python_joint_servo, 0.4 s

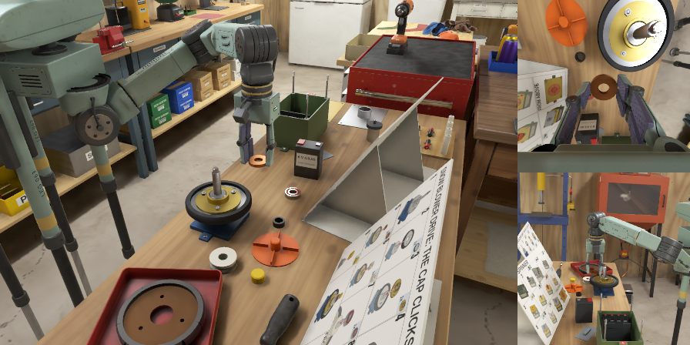R joints -47 115 76 100 63 98 46, 684 -68 155, 0 0 -100, -97 23 0, 43. Torso joints 608. Base. Camera 856 -794 570, -20 83 -53, 98 22 -2
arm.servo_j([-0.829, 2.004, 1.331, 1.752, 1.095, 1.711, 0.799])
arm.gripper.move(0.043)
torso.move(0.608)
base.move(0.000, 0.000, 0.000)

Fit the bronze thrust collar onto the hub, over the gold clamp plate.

arm.servo_j([-0.776, 2.032, 1.195, 1.852, 1.007, 1.768, 0.586])
arm.gripper.move(0.034)
torso.move(0.609)
